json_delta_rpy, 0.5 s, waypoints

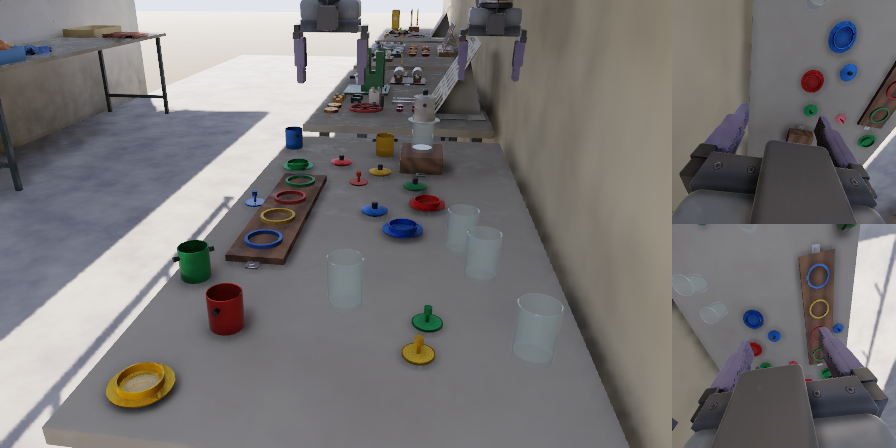R 463 6 316, 0 0 -100, 0 -100 0, 94. L 263 290 295, 0 0 -100, 0 -100 0, 94. Base. Camera 1417 161 469, -90 -14 -41, -15 99 0

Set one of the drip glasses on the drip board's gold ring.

{"left": {"position": {"x": 14.9, "y": -3.5, "z": -10.4}, "rotation": {"roll": 0.0, "pitch": 0.0, "yaw": 1.8}, "grip": 0.81}}
